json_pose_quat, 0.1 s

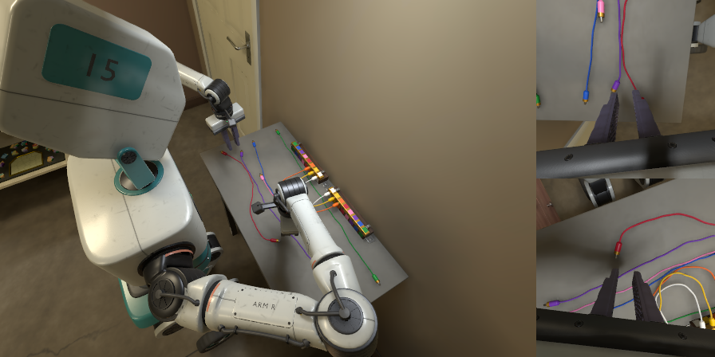R 369 -146 900, 5 8 -100, 48 87 10, 24. L 380 258 899, 9 0 -100, -99 -9 -9, 24. Base. Camera 140 -423 1693, 29 49 -82, 86 -51 0
{"right": {"position": [0.369, -0.146, 0.900], "rotation": [0.016, 0.251, 0.967, 0.046], "gripper": 0.024}, "left": {"position": [0.380, 0.258, 0.899], "rotation": [0.029, -0.737, 0.674, -0.032], "gripper": 0.024}, "base": [0.000, 0.000, 0.000]}

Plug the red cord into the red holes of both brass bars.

{"right": {"position": [0.337, -0.140, 0.890], "rotation": [0.001, 0.302, 0.953, 0.012]}, "left": {"position": [0.357, 0.285, 0.889], "rotation": [0.007, -0.825, 0.566, -0.005]}}
